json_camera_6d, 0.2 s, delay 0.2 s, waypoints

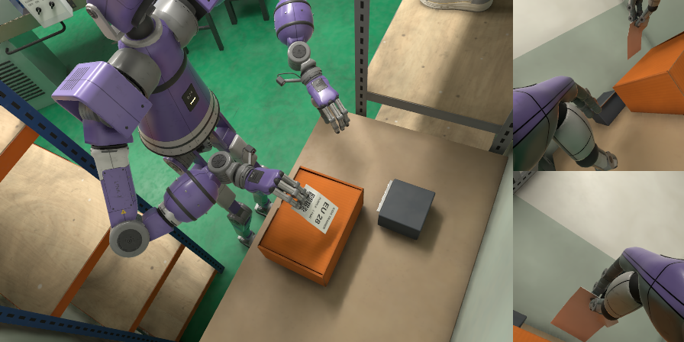R 110 62 923, 85 52 11, 23 -17 -96, 0, tips 15 42 123, 21 53 125, 4 54 125, -12 49 121. L 223 -139 1119, 44 77 47, -24 -40 88, 66, tips 15 -6 125, 21 -87 126, 4 -87 125, -13 -88 121. Base. Camera 1063, -23 -47 -85
{"right": {"position": [0.110, 0.062, 0.923], "rotation": [0.479, -0.836, 0.266, 0.229, -0.174, -0.958], "gripper": 0.000, "thumb": [0.015, 0.042, 0.123], "index": [0.021, 0.053, 0.125], "middle": [0.004, 0.054, 0.125], "ring": [-0.012, 0.049, 0.121]}, "left": {"position": [0.223, -0.139, 1.119], "rotation": [-0.865, 0.502, -0.004, -0.238, -0.403, 0.884], "gripper": 0.066, "thumb": [0.015, -0.006, 0.125], "index": [0.021, -0.087, 0.126], "middle": [0.004, -0.087, 0.125], "ring": [-0.013, -0.088, 0.121]}, "base": [0.000, 0.000, 0.000]}

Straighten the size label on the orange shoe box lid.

{"right": {"position": [0.110, 0.066, 0.932], "rotation": [0.474, -0.825, 0.308, 0.250, -0.209, -0.946], "gripper": 0.000, "thumb": [0.015, 0.051, 0.120], "index": [0.021, 0.046, 0.122], "middle": [0.004, 0.049, 0.122], "ring": [-0.012, 0.049, 0.121]}, "left": {"position": [0.220, -0.125, 1.099], "rotation": [-0.862, 0.506, -0.007, -0.243, -0.402, 0.883], "gripper": 0.066, "thumb": [0.015, -0.006, 0.125], "index": [0.021, -0.087, 0.126], "middle": [0.004, -0.087, 0.125], "ring": [-0.013, -0.087, 0.121]}, "base": [0.001, 0.000, 0.000]}
